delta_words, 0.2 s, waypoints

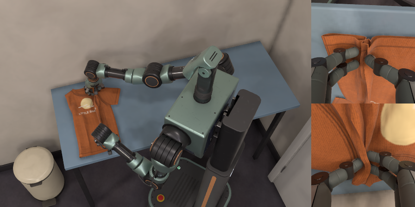R -326 1600 1129, -10 99 11, -95 -6 -30, 4, tips 0 -9 140, 12 12 143, -12 12 143. L -224 1598 813, 2 96 29, -96 10 -26, 8, tips 0 11 141, 12 -15 144, -12 -14 144. Base. Camera 1616, 1 84 55, 100 -1 0

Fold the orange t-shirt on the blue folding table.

R left 2 near 1 tipaway 0 close 4t500513495i500488497m500489497 L left 3 near 1 tipright 1 close 8t500487494i500513496m500513496
